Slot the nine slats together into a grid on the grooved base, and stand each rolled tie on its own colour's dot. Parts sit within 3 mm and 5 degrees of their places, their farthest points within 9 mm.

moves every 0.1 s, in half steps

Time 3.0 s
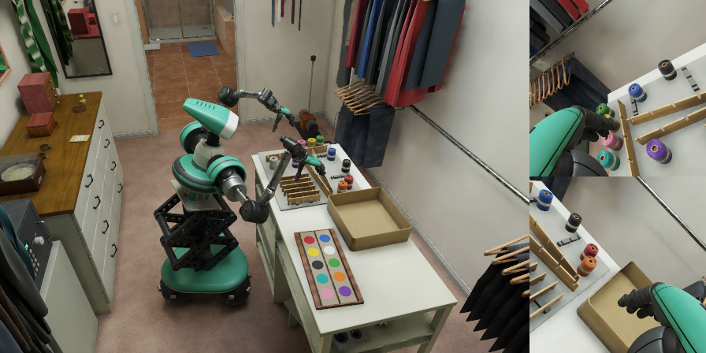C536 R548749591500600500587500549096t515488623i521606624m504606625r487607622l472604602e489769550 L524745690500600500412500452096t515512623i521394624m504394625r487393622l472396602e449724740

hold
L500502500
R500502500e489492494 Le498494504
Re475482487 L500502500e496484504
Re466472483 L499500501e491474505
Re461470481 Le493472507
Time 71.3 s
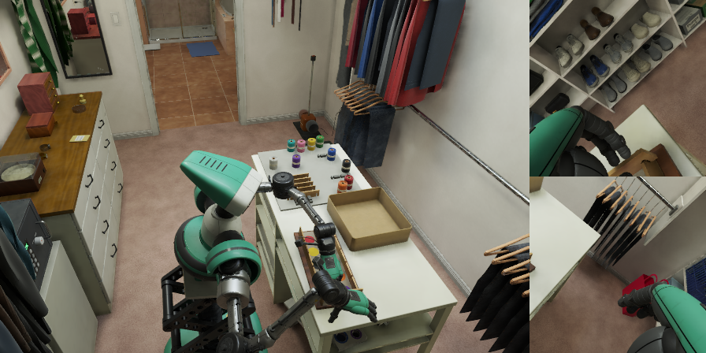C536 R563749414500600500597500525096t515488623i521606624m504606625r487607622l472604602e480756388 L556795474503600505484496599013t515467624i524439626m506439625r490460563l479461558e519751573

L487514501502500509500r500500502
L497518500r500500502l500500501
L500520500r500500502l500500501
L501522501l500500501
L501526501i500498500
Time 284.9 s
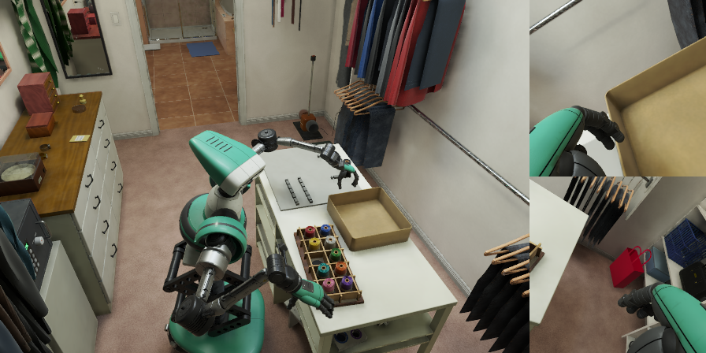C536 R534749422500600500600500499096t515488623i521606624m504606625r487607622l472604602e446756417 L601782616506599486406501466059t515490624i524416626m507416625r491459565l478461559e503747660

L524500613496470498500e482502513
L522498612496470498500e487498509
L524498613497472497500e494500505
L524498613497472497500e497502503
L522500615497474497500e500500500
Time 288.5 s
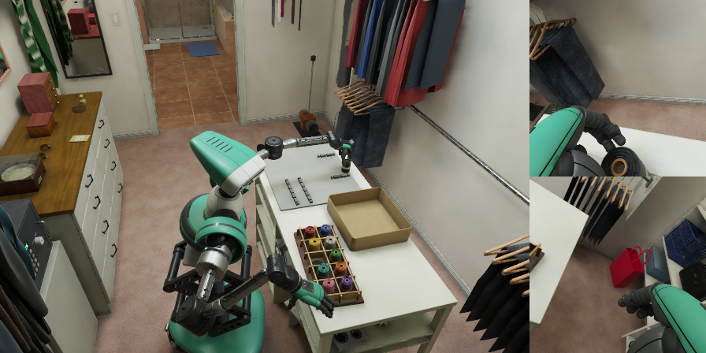C536 R534749422500600500600500499096t515488623i521606624m504606625r487607622l472604602e446756417 L617801691520597485441500419047t515486624i524423626m507424625r491459565l478461559e510755654

Lt500496500i500505500m500505500
Lt500496500i500502500
Lt500496500
Lt500499500i500502500
Lt500496499i500504499m500503499r500500499l501500499
L500498500r499500497l501500498
L500496500l500500497
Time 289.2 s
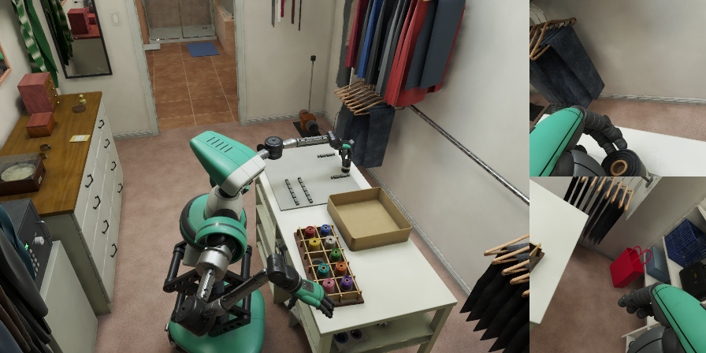C536 R534749422500600500600500499096t515488623i521606624m504606625r487607622l472604602e446756417 L617801691520597485441500419038t515481624i524428625m507428625r490459564l479461558e511755654

L500486500t500497500r500500497
L500470500m500502500l500499498
L499442496500504500500i499502500r500499498
L495416488500510500500t500497500
L490402471500516500500
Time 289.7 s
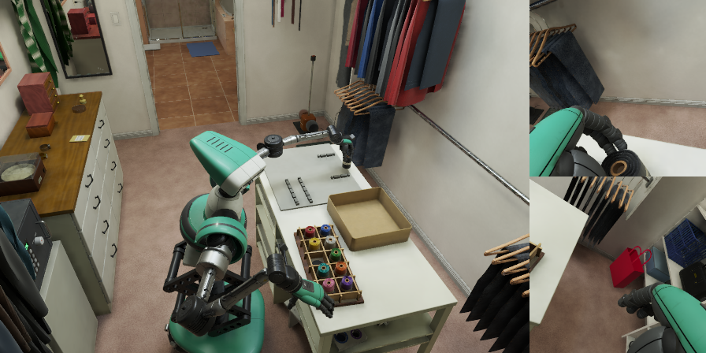C536 R534749422500600500600500499096t515488623i521606624m504606625r487607622l472604602e446756417 L617790690520597485439500421036t515480624i523430625m507429625r490459561l478460555e510751654

L482402449500518500500t500498500r500500501
L473416428499520501500t500499500l500501501e463470528
L468434410499522501500r500501502e452478530
L465456397499524501500l501501502
L462472392499526501500t500499500r500500502
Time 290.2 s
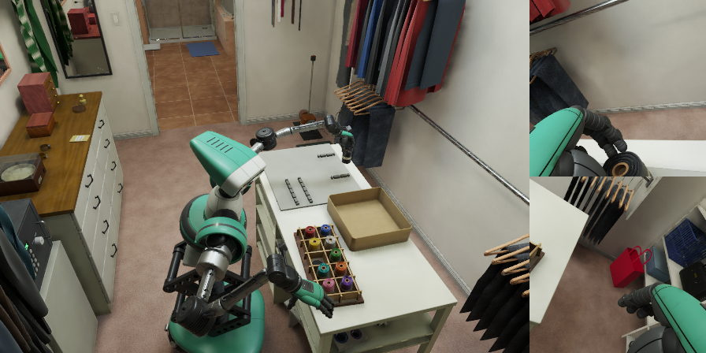C536 R533749422500600500600500499096t515488623i521606624m504606625r487607622l472604602e447757417 L610771671517597482425500434035t515480624i523430625m507429625r490460563l478461557e500745661

L461482387499528501500
L460492386499528501500r500500501l500500501
L460498386499528501500t500499500
L461500387499530501500e484500509
L462502386499530501500r500500501e487496506
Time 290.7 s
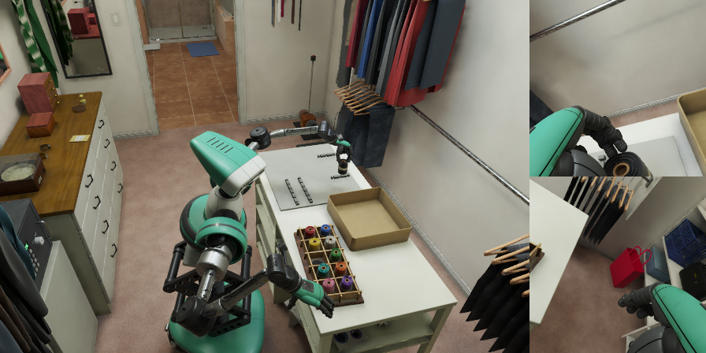C536 R534749422500600500600500499096t515488623i521606624m504606625r487607622l472604602e446756417 L600768642512597479411501454036t515480625i523430625m507429625r490460564l479461558e493746665

L461502385499530501500
L460502386499530501500
L461500387499532501500
L461500387499532501500
L462500386499532501500e517488492
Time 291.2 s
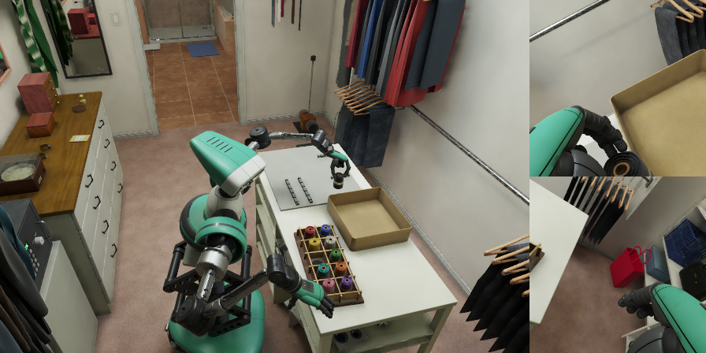C536 R534749422500600500600500499096t515488623i521606624m504606625r487607622l472604602e446756417 L590768613505597476402500479036t515480625i523430625m507429625r490460565l479461558e494746665

L462498386500532500500
L461498387500532500500
L461498387499530501500
L461498387499530501500
L462500389500530500500e537486472
